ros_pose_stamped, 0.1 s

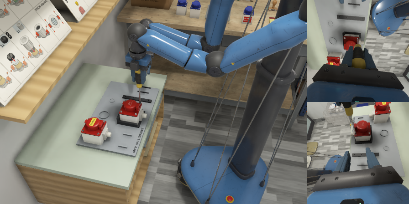R 412 -315 163, 43 64 -64, 83 -55 0, 47. L 484 -195 230, 1 0 -100, -67 74 -1, 30. Base. Camera 868 694 1025, -33 -64 -69, -89 46 -1
right_pose: {position: {x: 0.4121, y: -0.3147, z: 0.1631}, orientation: {x: -0.798, y: -0.428, z: -0.374, w: 0.200}}
right_gripper: {position: 0.0475}
left_pose: {position: {x: 0.4841, y: -0.1947, z: 0.2301}, orientation: {x: -0.359, y: 0.933, z: -0.002, w: 0.003}}
left_gripper: {position: 0.0301}
base: {forward: 0.0000, left: 0.0000, turn_left: 0.000}

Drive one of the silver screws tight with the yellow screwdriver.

right_pose: {position: {x: 0.4124, y: -0.3147, z: 0.1631}, orientation: {x: -0.798, y: -0.428, z: -0.374, w: 0.200}}
left_pose: {position: {x: 0.4840, y: -0.1939, z: 0.2287}, orientation: {x: -0.131, y: 0.991, z: -0.003, w: -0.002}}
left_gripper: {position: 0.0000}
base: {forward: -0.0001, left: 0.0001, turn_left: 0.000}
